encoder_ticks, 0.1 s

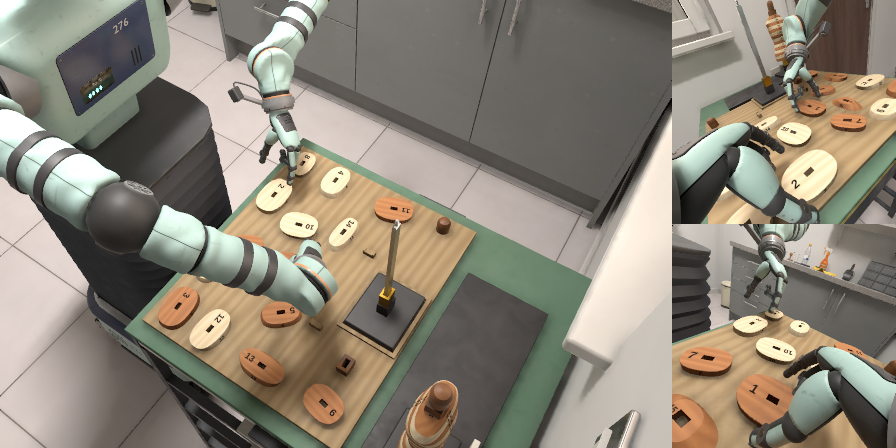R joints 95 21 -125 53 -22 73 79, 470 -19 37, -45 -5 -89, -11 99 0, 46, tips 13 -1 104, 13 80 105, 5 37 62. L joints 39 74 -71 143 25 -55 114, 323 130 68, -8 -45 -89, -98 19 0, 47, tips 12 1 105, 13 -80 105, 5 -37 62. Torso joints 227. Base. Camera 856 -448 983, -32 48 -82, 83 55 -1
3129,2291,631,2655,1801,2874,2947,46,13,-1,104,13,80,105,5,37,62,2494,2886,1238,3680,2333,1419,3344,47,12,1,105,13,-80,105,5,-37,62,227,0,0,2048

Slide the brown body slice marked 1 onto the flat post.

3117,2284,632,2648,1801,2865,2946,46,13,-1,104,13,80,105,5,37,62,2494,2886,1238,3680,2333,1419,3344,47,12,2,105,13,-80,106,5,-37,61,227,0,0,2048
